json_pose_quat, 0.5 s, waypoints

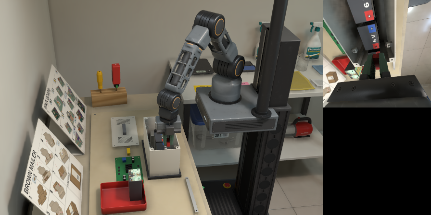R 383 309 981, 0 1 -100, -100 0 0, 13. Base. Camera 595 1575 1920, -12 -84 -52, -99 13 2
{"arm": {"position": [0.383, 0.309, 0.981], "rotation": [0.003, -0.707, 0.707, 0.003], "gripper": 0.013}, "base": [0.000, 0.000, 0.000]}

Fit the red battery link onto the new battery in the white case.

{"arm": {"position": [0.384, 0.309, 0.963], "rotation": [0.002, -0.709, 0.705, 0.000], "gripper": 0.000}}
